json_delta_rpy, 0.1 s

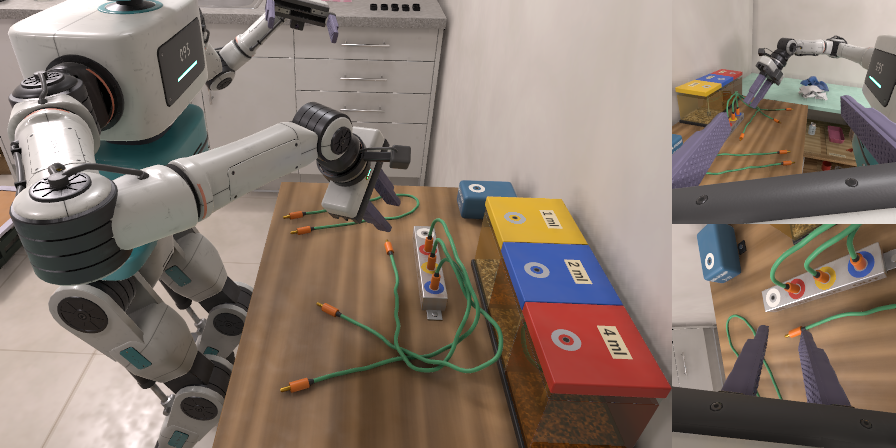R 509 -147 126, 36 51 -78, -28 -74 -61, 36. L 312 279 305, 19 -98 -7, -95 -20 24, 128. Base. Camera 482 -857 603, -7 81 -58, 100 9 1

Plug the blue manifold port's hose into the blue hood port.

{"right": {"position": {"x": 1.3, "y": 2.1, "z": 0.2}, "rotation": {"roll": 1.8, "pitch": 5.4, "yaw": -3.2}}}
